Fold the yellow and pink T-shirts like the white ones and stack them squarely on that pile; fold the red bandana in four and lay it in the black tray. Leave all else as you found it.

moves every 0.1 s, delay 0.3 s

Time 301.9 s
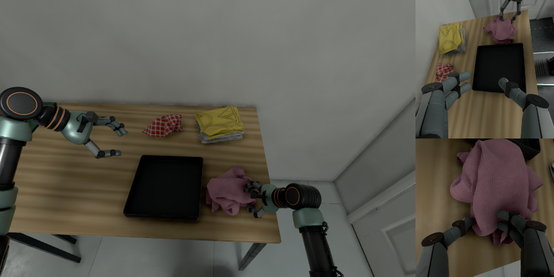C549 R536676326457583535503463593044t500469645i512530646m488530647e563633226 L429615343557579522501526404049t500534646i512467647m488467647e388608261 E500549

hold
Rt500503500i500498500m500497500
Rt500510498i500493499m500492499
Rt500516496i500487497m500487497
Rt500514496i500488497m500488497
Rt500509498i500491498
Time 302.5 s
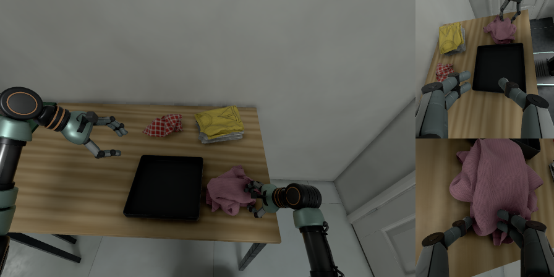C549 R536676326457583535503463593043t500470645i512530646m488529647e564633226 L429615343557579522501526403049t500534646i512467647m488467647e388608261 E500549

Rt500502500i500496500m500497500
Rt500499502i500499501m500500501
R500500499t500495503i500503502m500503502
Rt500494503i500504502m500504502
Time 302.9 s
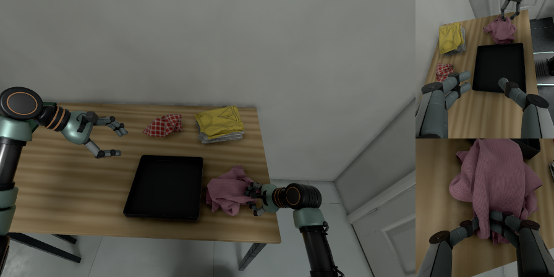C549 R537676326457583535503463593014t500486641i512517644m488516644e564633226 L429615343557579522501526403049t500534646i512467647m488467647e388608261 E500549

Rt500494502i500504502m500504502
R501500499t500498501i500502501m500502501
R501501499t500503500i500498500m500498500
Rt500508497i500494498m500494498
Rt500511497i500492498m500492498
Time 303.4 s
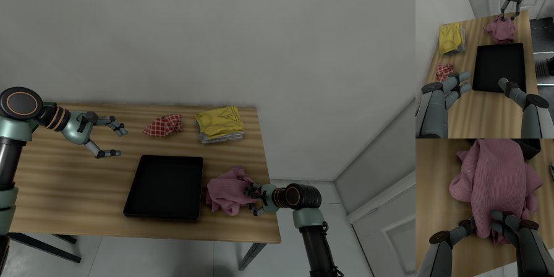C549 R536676326457583535503463593021t500481645i512519646m488519646e564633226 L429615343557579522501526403049t500534646i512467647m488467647e388608261 E500549

Rt500510497i500492498m500492498
R500500499t500510497i500492498m500492498
Rt500510496i500491497m500491497
R501500499t500508497
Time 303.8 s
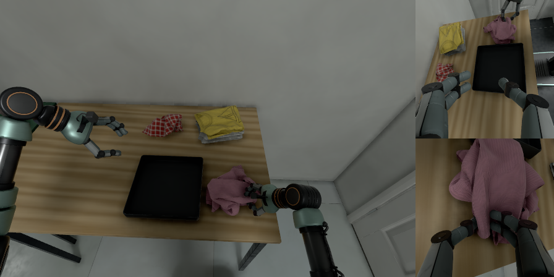C549 R536677326457583535503463593012t500486643i512516645m488515645e564633226 L429615343557579522501526403049t500534646i512467647m488467647e388608261 E500549

R501501499t500509496i500492497m500491497
Rt500512494i500489496m500489496
R500501499t500515493i500487495m500486495
Rt500518490i500485493m500484493
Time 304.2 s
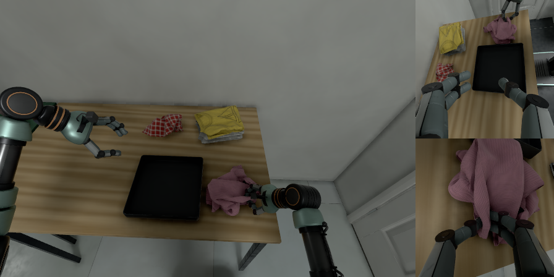C549 R536677326457583535503463593003t500492642i512511644m488511644e564633226 L429615343557579522501526403049t500534646i512467647m488467647e388608261 E500549

R501501499t500519490i500484493m500483493
R501501499
R501502499
Ri500483493
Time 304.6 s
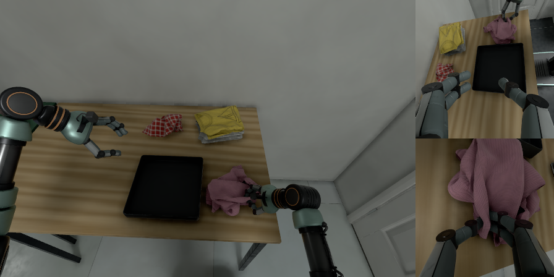C549 R536677326457583535503462593001t500492642i512510644m488511645e564633226 L429615343557579522501526403049t500534646i512467647m488467647e388608261 E500549

Rt500519489
Rm500482492
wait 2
R501496499500501503500
R501491499500502506500
R501487499500503508500
